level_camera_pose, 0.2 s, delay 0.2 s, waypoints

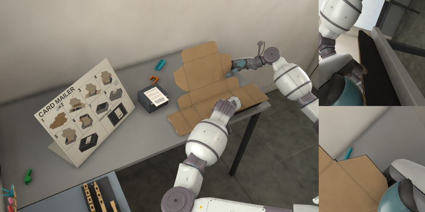R 353 993 1107, -79 22 -58, -39 54 74, 28, tips 22 38 151, 30 85 154, 6 87 153. L 319 1057 927, -27 77 58, -86 8 -50, 65, tips 20 -15 154, 30 -101 155, 5 -101 154. Base. Camera 1081, 0 75 66, 100 0 0
R588748527421522442461554574028t500500500i500500500m500500500 L580764482473577558414508450065t500500500i500500500m500500500 B500500500

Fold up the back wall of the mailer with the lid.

R592746519424532443447520582036t499492502i500502501m500500501 L580767482474578557414508449067t511501500i501498500
